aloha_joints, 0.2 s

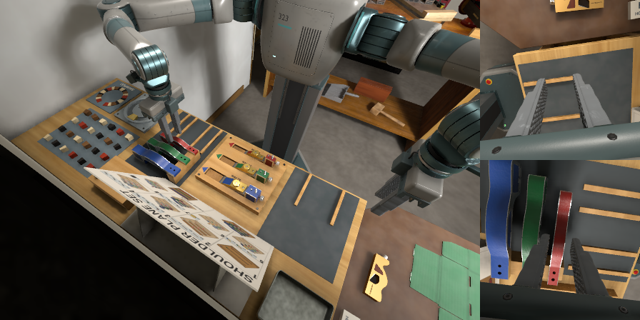R joints 85 47 -84 115 -92 93 -21, 545 -230 90, 0 0 -100, -100 2 0, 32. L joints 111 70 -104 118 -81 92 -44, 492 407 169, 0 0 -100, 100 -2 0, 40. Torso joints 723. Base. Camera 870 211 649, -51 -28 -81, -51 86 3
[1.942, 1.226, -1.811, 2.062, -1.411, 1.605, -0.764, 0.31, 1.487, 0.821, -1.472, 2.012, -1.606, 1.626, -0.365, 0.25, 0.723, 0.000, 0.000, 0.000]

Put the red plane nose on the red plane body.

[1.942, 1.225, -1.812, 2.062, -1.411, 1.605, -0.764, 0.31, 1.456, 0.827, -1.484, 2.008, -1.640, 1.604, -0.378, 0.25, 0.723, 0.000, 0.000, 0.000]
